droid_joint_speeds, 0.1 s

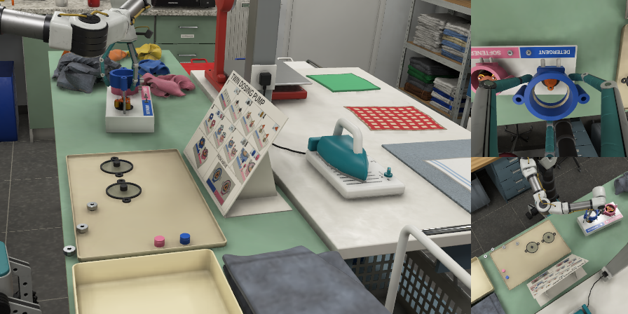R joints 81 24 -74 80 -101 100 9, 567 -31 150, 0 0 -100, -71 -70 0, 88, tips 0 -48 199, 45 27 199, -44 27 199. Torso joints 414. Base. Camera 61 -1924 752, 41 82 -40, 91 -42 7

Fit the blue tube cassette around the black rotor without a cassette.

[-0.04, 0.00, -0.02, -0.01, -0.03, -0.05, -0.01, 0.58, 0.000, 0.000, 0.000, 0.000, 0.000, 0.000, 0.000, 0.000, 0.000, 0.000, 0.000, 0.000, 0.00]
